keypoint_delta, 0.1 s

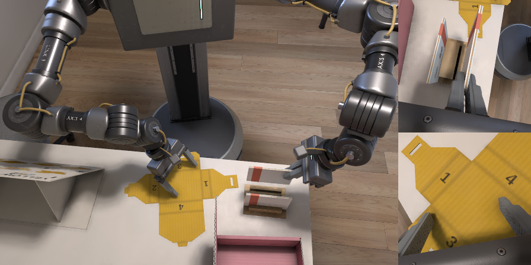R -94 888 378, 43 86 -26, -52 0 -86, 100. L 191 774 333, -50 87 6, 12 1 99, 4. Base. Camera 905, -5 86 51, 100 5 0

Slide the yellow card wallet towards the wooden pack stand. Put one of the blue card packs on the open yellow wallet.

R500499499499501500499501500 L500500500500500495501500504 B500500500
